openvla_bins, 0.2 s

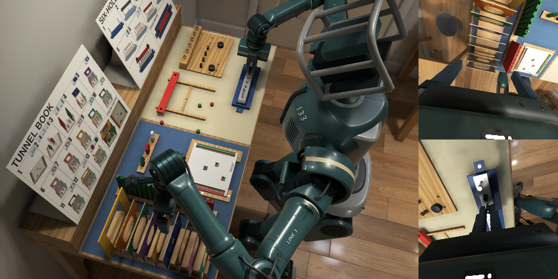R 157 -269 1595, -4 55 83, 96 25 -11, 9. L -93 170 1055, -3 54 84, 26 -81 53, 110. Base. Camera 2067, 4 -54 -84

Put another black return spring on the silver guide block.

127 130 132 128 128 128 0 128 128 128 128 128 128 255 128 128 128
